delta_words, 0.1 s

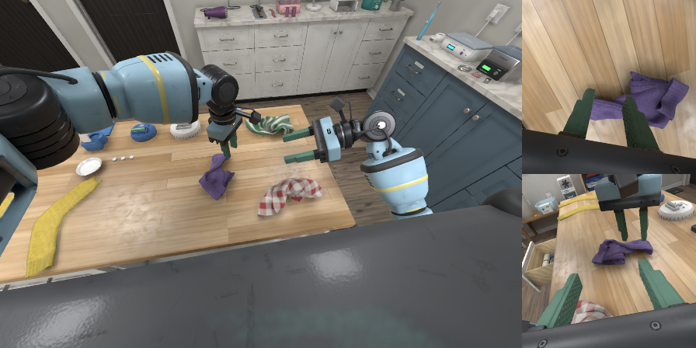R 73 364 340, -94 34 0, 1 2 100, 68. L -97 432 401, 0 100 1, -39 0 -92, 34. Base. Head -10 55. Camera 1380, 0 82 58, 100 0 0

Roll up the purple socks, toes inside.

R right 0 L left 19 down 9 away 13 ccw 8 open 3 B500500500
